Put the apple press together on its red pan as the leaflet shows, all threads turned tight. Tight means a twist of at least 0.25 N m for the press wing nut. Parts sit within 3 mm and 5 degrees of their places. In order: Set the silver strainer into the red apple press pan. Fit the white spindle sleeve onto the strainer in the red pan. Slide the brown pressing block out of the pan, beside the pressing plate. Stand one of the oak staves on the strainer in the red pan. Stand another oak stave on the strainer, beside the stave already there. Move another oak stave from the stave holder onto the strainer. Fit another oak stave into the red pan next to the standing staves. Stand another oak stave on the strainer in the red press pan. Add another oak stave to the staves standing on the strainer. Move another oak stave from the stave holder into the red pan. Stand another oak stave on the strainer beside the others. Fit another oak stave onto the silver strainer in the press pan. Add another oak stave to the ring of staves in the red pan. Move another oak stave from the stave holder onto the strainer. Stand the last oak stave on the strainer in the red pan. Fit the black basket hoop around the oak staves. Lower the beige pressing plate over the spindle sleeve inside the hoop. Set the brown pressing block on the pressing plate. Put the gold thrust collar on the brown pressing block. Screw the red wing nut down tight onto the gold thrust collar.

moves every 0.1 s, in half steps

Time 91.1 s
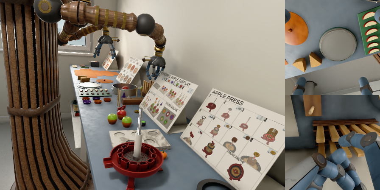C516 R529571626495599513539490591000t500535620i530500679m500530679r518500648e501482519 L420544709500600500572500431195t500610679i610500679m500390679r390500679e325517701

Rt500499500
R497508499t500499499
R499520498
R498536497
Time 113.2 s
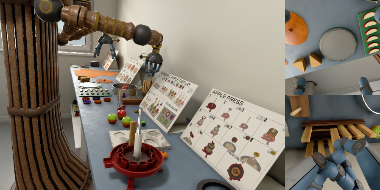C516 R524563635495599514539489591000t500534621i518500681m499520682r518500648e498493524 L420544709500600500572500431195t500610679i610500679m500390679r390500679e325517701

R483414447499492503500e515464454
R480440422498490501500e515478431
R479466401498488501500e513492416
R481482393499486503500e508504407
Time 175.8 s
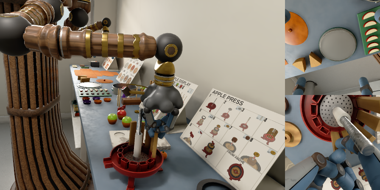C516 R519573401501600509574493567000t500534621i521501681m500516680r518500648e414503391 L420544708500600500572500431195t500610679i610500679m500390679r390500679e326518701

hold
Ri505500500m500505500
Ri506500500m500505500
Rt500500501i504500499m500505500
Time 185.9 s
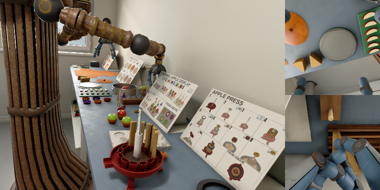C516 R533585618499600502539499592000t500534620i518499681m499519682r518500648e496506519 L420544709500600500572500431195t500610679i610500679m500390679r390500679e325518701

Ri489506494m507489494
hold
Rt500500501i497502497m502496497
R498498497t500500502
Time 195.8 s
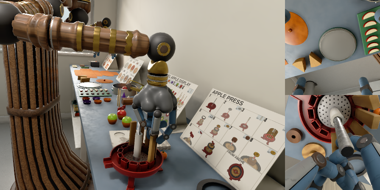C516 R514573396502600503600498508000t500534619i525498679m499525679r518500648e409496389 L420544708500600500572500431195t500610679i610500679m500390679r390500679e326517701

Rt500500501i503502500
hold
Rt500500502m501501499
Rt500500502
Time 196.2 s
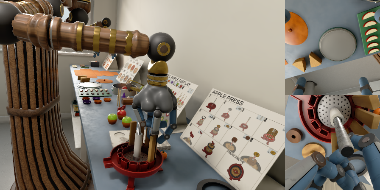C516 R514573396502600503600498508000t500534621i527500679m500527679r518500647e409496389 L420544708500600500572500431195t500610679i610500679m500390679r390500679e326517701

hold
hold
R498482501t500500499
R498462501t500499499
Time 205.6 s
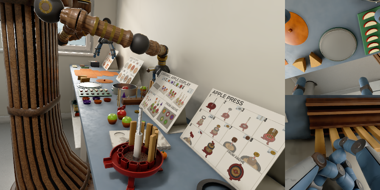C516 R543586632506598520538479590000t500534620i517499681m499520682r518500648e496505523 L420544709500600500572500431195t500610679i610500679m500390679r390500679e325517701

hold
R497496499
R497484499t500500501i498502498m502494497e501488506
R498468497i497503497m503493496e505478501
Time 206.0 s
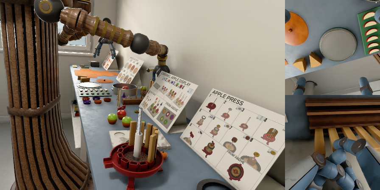C516 R543585632506598520538479590000t500534620i517499680m499519681r518500648e496504523 L420544709500600500572500431195t500610679i610500679m500390679r390500679e325518701

R497440495t500500502m504492496e509468499
R493416495i493506496m505490495e510460494
R487400494i490507495m506489494e511454491
R484396489t500500499i491508496m507489494e511452487
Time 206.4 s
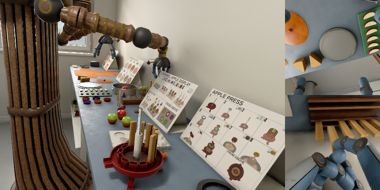C516 R542571632507598520538479590000t500534621i518498679m499518681r518500648e499496520 L420544709500600500572500431195t500610679i610500679m500390679r390500679e325518701

R474398476500502500500e513454474
R463410457498506501500e512462453
R449430437498510501500i495503499m502495498e512474437
R440450421499512503500t500500501i493504497m502493496e509486425
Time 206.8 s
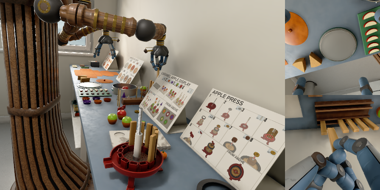C516 R534549623509598519542479588000t500534620i518498680m499517680r518500648e502488508 L420544709500600500572500431195t500610679i610500679m500390679r390500679e325518701

R437464412499514503500t500500502i492506497m503491495e505492418
R439472408498514504500i490507495m505489494e501496418
R446478404498514504500i489508494m507489494e496500414
R452482398498516504500m508489494e491504410
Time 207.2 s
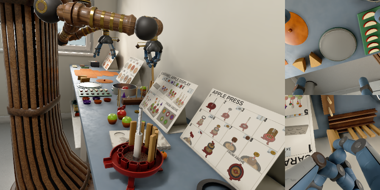C516 R522543604510598518551479583000t500534621i517498680m498517680r518500648e502486488 L420544709500600500572500431195t500610679i610500679m500390679r390500679e325518701

R459486394498516504500e488500412
R465488393498514504500e483500412
R471490392498514504500e478504411
R475492390498516504500e473506409
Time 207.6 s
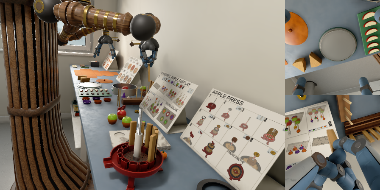C516 R514540581512598517560480577000t500534621i516498680m498517680r518500648e498487466 L420544709500600500572500431195t500610679i610500679m500390679r390500679e325518701

R479494389498516504500e467508408
R481496388498514504500e462502407
R483496387499514503500e453506404
R483494387499516503500e448506407
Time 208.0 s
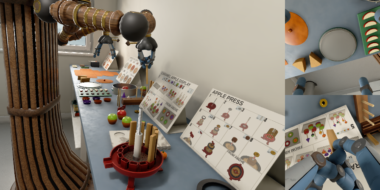C516 R510539557512598515569481570000t500534621i516498680m498517680r518500647e489488444 L420544709501600500572500431195t500610679i610500679m500390679r390500679e325518701

R483494387499516503500e443504411
R483496387498516504500e438504409
R483496387498514504500e433504417
R484496389499514503500e426504421
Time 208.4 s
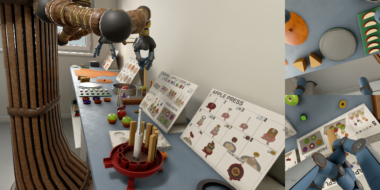C516 R507538533513598513577482561000t500534621i516498680m498517680r518500648e474490424 L420544709500600500572500431195t500610679i610500679m500390679r390500679e326518701

R482496390498516501500e419504417
R483496387498516501500e415504427
R483494387499514503500e412502433
R484494389499514503500e407502436
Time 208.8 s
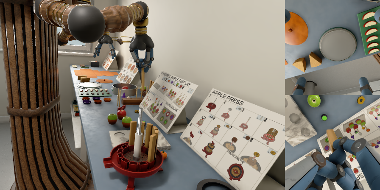C516 R503537508513598512583482552000t500534621i516498680m498517680r518500647e455491406 L420544709501600500572500431195t500610679i610500679m500390679r390500679e326518701

R482496390498516501500
R482494390497516502500
R482496390498514504500
R485494391498514501500e406496462
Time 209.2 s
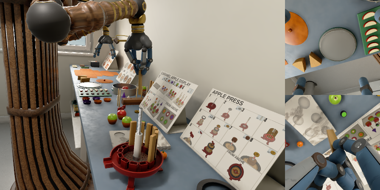C516 R500536484513599510589484543000t500534621i516498680m498517680r518500648e433493395 L420544709501600500572500431195t500610679i610500679m500390679r390500679e326518701

R482494390498516501500e404496466
R482494390498516501500e409498475
R483494392498514501500e412502480
R483496392498514501500e417502486
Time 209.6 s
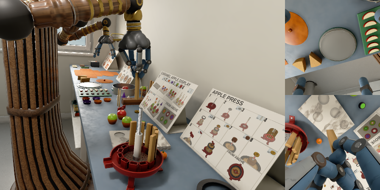C516 R496535460514599508593484532000t500534621i516498680m498517680r518500648e411493389 L420544709500600500572500431195t500610679i610500679m500390679r390500679e326518701

R483496392498516501500e419498487
R483494392498516501500e429496493
R483494392497514502500e434494494
R483496392498514501500e441492498
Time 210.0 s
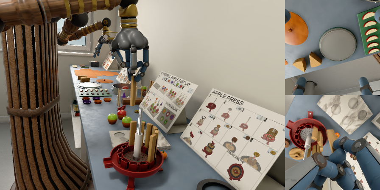C516 R493534436513599506597486522000t500534621i516498680m498517680r518500648e394493387 L420544709500600500572500431195t500610679i610500679m500390679r390500679e326517701

R481498393498516501500
R483508399498514501500
R487542431498510501500
R494580466e476542510
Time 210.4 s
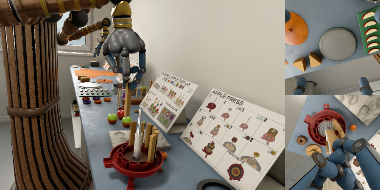C516 R490538415513599505598486512000t500534621i516498680m498517680r518500648e384496387 L420544708501600500572500431195t500610679i610500679m500390679r390500679e326518701

R498600489497502499500e482550513
R500602500e486554515
R500584504e489546513
R498558504
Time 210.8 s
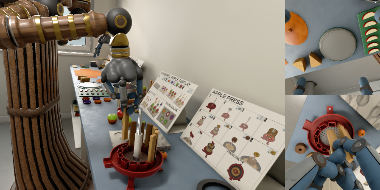C516 R490559413513599505598487511000t500534621i516498680m498517680r518500648e380507390 L420544708500600500572500431195t500610679i610500679m500390679r390500679e326518701

R497528502
R498508501
hold
hold
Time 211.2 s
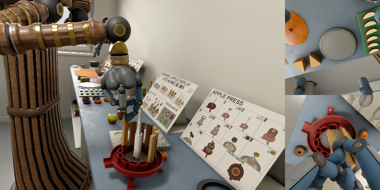C516 R490563413513599504598486511000t500534621i516498680m498517680r518500648e380509391 L420544708500600500572500431195t500610679i610500679m500390679r390500679e326518701

hold
hold
R499498503
hold
hold
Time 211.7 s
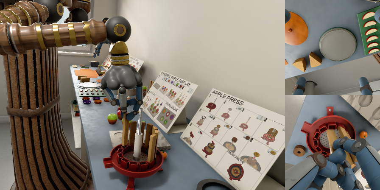C516 R490563414513599504598486511000t500534621i516498680m498517680r518500648e380509391 L420544708500600500572500431195t500610679i610500679m500390679r390500679e326518701

hold
R499502503504498502500
R501504502509496504500
R503504501511494503500
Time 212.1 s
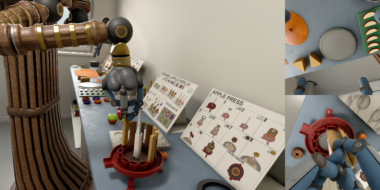C516 R490564414511599509598488513000t500534621i516498680m498517680r518500648e381509391 L420544709500600500572500431195t500610679i610500679m500390679r390500679e326518701

R503504501510496501500
R501502502507498500500
hold
R497498499
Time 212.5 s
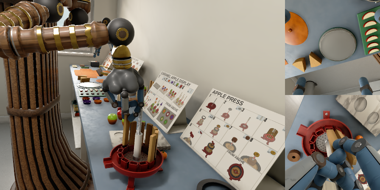C516 R491564414511599513598488514000t500534621i516498680m498517680r518500647e382511391 L420544708500600500572500431195t500610679i610500679m500390679r390500679e326518701

hold
hold
hold
R498502501
R498504501
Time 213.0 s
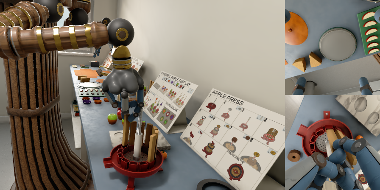C516 R491565414511599513598488514000t500534621i516498680m498517680r518500648e382511391 L420544708500600500572500431195t500610679i610500679m500390679r390500679e326518701

R497506499
R497508499
R498512501
R498512501
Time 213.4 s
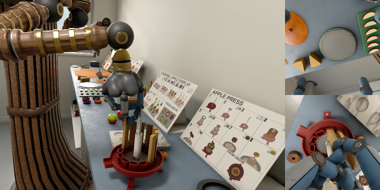C516 R491567414511599513598488514000t500534621i516498680m498517680r518500647e381512392 L420544708500600500572500431195t500610679i610500679m500390679r390500679e326518701

R498506501
R498502501498500501500
hold
hold
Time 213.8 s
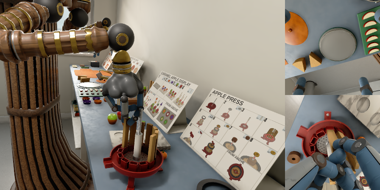C516 R491568414510599512598488514000t500534621i516498680m498517680r518500648e382512392 L420544708500600500572500431195t500610679i610500679m500390679r390500679e326518701

R498508501
R498518501
R498524501
R497522499
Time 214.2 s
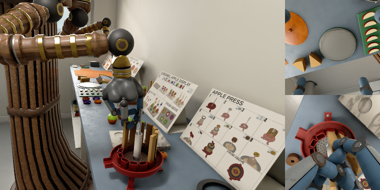C516 R491572414510599512598488514000t500534621i516498680m498517680r518500648e381514393 L420544708500600500572500431195t500610679i610500679m500390679r390500679e326518701

R497512499
hold
hold
hold
Rt500500499i505500500m500505500
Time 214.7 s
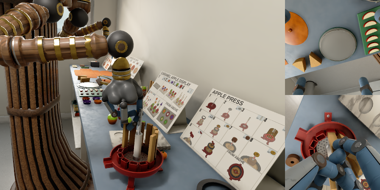C516 R491573414510599512598488514000t500534621i516498680m498517679r518500648e381515393 L420544709500600500572500431195t500610679i610500679m500390679r390500679e326518701

hold
Rt500500501i505500500m500505500
Ri505500500m500505500
Ri505500500m501506500
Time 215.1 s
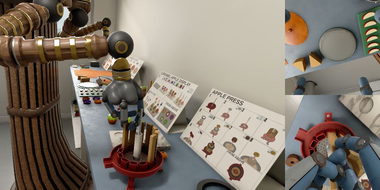C516 R491573414510599512598488514000t500535621i522498679m498523679r518500647e381515393 L420544708500600500572500431195t500610679i610500679m500390679r390500679e326518701

Ri505501500
Ri504501500m502503500
Rt500499500
Rt500499499i502501500
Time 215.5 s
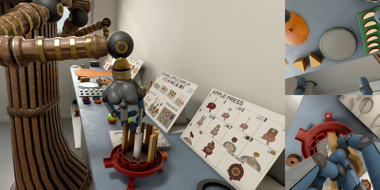C516 R491573414510599512598488514000t500534620i526499679m500527679r518500648e381515393 L420544708500600500572500431195t500610679i610500679m500390679r390500679e326518701

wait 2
Rt500500502
hold
R498496501
R498484501t500500501e501486495
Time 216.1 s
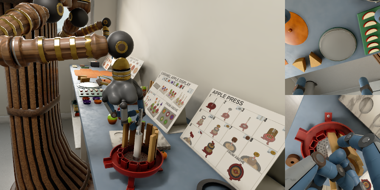C516 R491573414510599512598488514000t500534621i527500679m500527679r518500647e381515393 L420544708500600500572500431195t500610679i610500679m500390679r390500679e326518701

R498468504
R501450522500496500500t500500499
R505442548502494499500
R508462577501490497500e529488494
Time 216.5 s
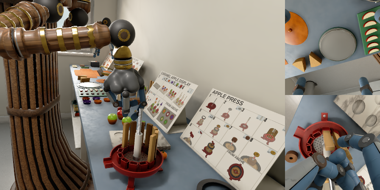C516 R491564419510599513598488516000t500534620i527500679m500527679r518500648e383511391 L420544708500600500572500431195t500610679i610500679m500390679r390500679e326518701

R509486599499488498500t500500501e538500498
R509498606500486500500e548508502
R510498608502486499500t500500502e553510504
R510498608501486497500e557512506
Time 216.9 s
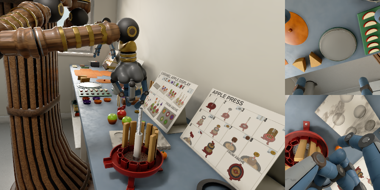C516 R494562442510599513596487526000t500535621i527500679m500527679r518500647e393511391 L420544709500600500572500431195t500610679i610500679m500390679r390500679e326518701

R509500606501486497500e562510508
R509500606502488499500
R510498608502488499500t500499500
R510496608501486497500t500499499
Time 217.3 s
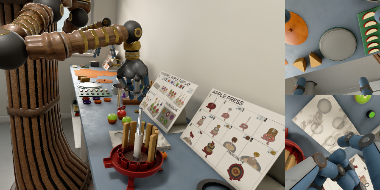C516 R496562466510599514593486535000t500535621i527500679m500527679r518500648e409514394 L420544709500600500572500431195t500610679i610500679m500390679r390500679e326518701

R509498606501486497500
R508498604501486497500e588502527
R508498604501486497500t500500502e590500531
R509498606501486497500e592506539
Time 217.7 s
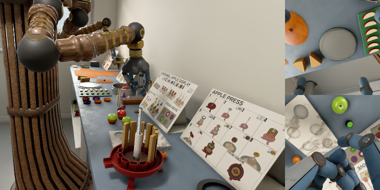C516 R498562486510599514589485543000t500534619i527500679m500527679r518500647e429515400 L420544709500600500572500431195t500610679i610500679m500390679r390500679e326518701

R509498606502488499500e594508547
R509498606502488499500t500500501e593506552
R509500606501486497500e592504558
R509498603501486497500t500500499e588504564
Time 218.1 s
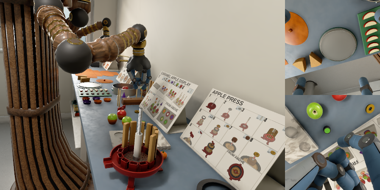C516 R501562513509598515583484553000t500534621i527500679m500527679r518500648e450515411 L420544709500600500572500431195t500610679i610500679m500390679r390500679e326518701

R509498603501486497500e586502568
R508498604501486497500e583500574
R508498604501486497500e579498579
R509498603502488496500t500500502e573496585
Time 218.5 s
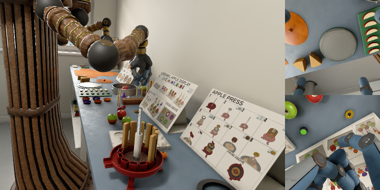C516 R504561536509599515577484562000t500534619i527500679m500527679r518500648e470515428 L420544709500600500572500431195t500610679i610500679m500390679r390500679e326518701

R509498603502488496500e568496588
R508498604501486497500e563494588
R509498603501486497500e558492591
R509498603502486496500e551490591
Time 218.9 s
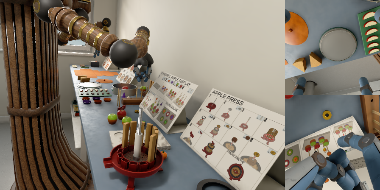C516 R506561560508598515570483569000t500535621i527500679m500527679r518500648e484513449 L420544709500600500572500431195t500610679i610500679m500390679r390500679e326518701

R509498603502488496500t500499500e545490592
R509496603502488496500t500499499e540490597
R511498602501486497500e536488597
R516500602501486497500e530486596
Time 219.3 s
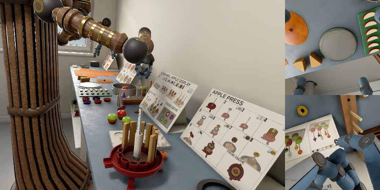C516 R509561584508598516563483576000t500534619i527500679m500527679r518500648e494510470 L420544709500600500572500431195t500610679i610500679m500390679r390500679e326518701

R520502602502486496500t500500502e523486595
R525506599502486496500e518488594
R532508595502488496500e512488592
R538510593502488496500t500500501e509486590
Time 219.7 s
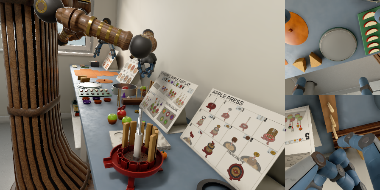C516 R514563607507598516554482582000t500534621i527500679m500527679r518500647e498507492 L420544709500600500572500431195t500610679i610500679m500390679r390500679e326518701

R544512590502486496500
R549514587502486496500t500500499
R554518584502488496500t500499499
R561520580504488495500e490488589
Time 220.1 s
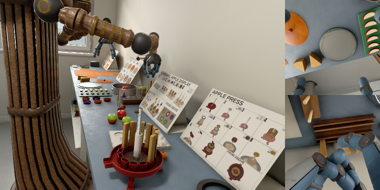C516 R525567627506598517545482587000t500534620i527500679m500527679r518500648e498504513 L420544709500600500572500431195t500610679i610500679m500390679r390500679e325518701

R563520572504488495500t500500501e487484589
R553516555504490495500
R538512538502494496500t500500502
R521506516502496496500
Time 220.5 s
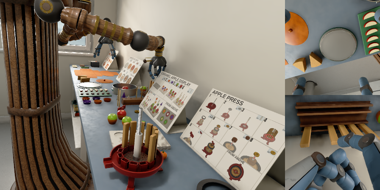C516 R536571641505598518538481590000t500534621i527500679m500527679r518500647e495502530 L420544709500600500572500431195t500610679i610500679m500390679r390500679e325518701

hold
Rt500500501
R500498496t500500499
R499500498
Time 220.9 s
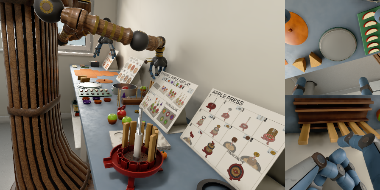C516 R537571641506598519537480591000t500534621i527500679m500527679r518500648e495502530 L420544709500600500572500431195t500610679i610500679m500390679r390500679e325518701

R502510499
R504522500t500500501
R506536499502502499500
R508544498t500500502
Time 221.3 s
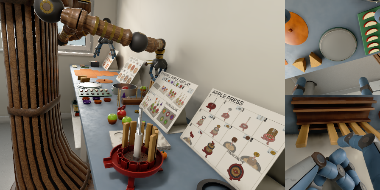C516 R538575642506598519538480590000t500534620i527500679m500527679r518500647e494504531 L420544709500600500572500431195t500610679i610500679m500390679r390500679e325518701

R505544497
R501534497
R499524498e494504510
R496516498t500499500
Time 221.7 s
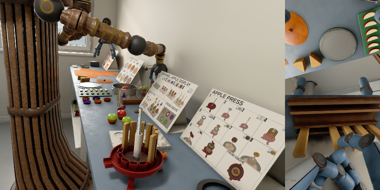C516 R539585642507598520538479590000t500535621i527500679m500527679r518500648e492508532 L420544709500600500572500431195t500610679i610500679m500390679r390500679e325517701

R496506498t500499499
hold
R499498498
Rt500500502
